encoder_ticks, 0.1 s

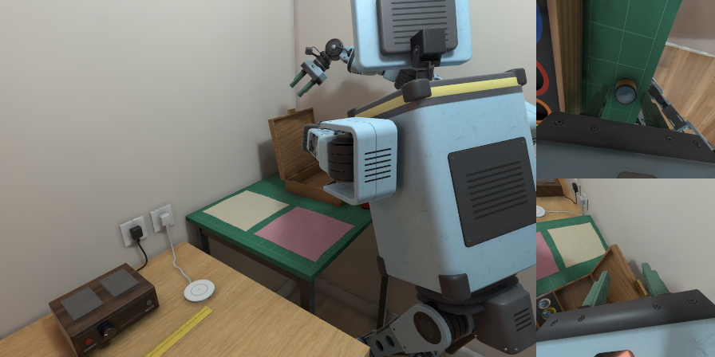R joints 136 1 -86 42 -61 65 -64, 654 85 1281, 32 67 -67, 86 9 50, 56. L joints 107 -12 -98 82 -95 82 32, 376 -151 890, 0 0 -100, -89 -45 0, 54. Torso joints 442. Base. Camera -519 671 1411, 87 -32 -37, -37 -93 -6
3592,2063,1069,2524,1358,2788,1316,56,3266,1914,930,2984,970,2983,2409,54,442,0,0,2048

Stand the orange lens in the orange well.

3591,2063,1069,2524,1358,2788,1316,56,3258,1914,923,2981,963,2976,2409,54,442,0,0,2048
